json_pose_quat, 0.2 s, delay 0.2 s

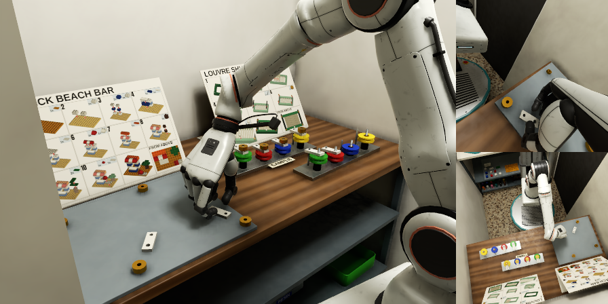R 512 162 844, 6 -11 -99, -45 89 -12, 14, tips 24 41 155, 25 92 156, 9 62 106, -14 57 94, -30 56 85. Base. Camera -155 471 1330, 81 -41 -41, -45 -89 -1
{"arm": {"position": [0.512, 0.162, 0.844], "rotation": [0.018, -0.231, 0.971, -0.059], "gripper": 0.014, "thumb": [0.024, 0.041, 0.155], "index": [0.025, 0.092, 0.156], "middle": [0.009, 0.062, 0.106], "ring": [-0.014, 0.057, 0.094], "little": [-0.030, 0.056, 0.085]}, "base": [0.000, 0.000, 0.000]}

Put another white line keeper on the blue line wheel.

{"arm": {"position": [0.513, 0.163, 0.836], "rotation": [0.017, -0.226, 0.972, -0.059], "thumb": [0.024, 0.042, 0.154], "middle": [0.008, 0.062, 0.105], "ring": [-0.014, 0.058, 0.093], "little": [-0.030, 0.055, 0.084]}}
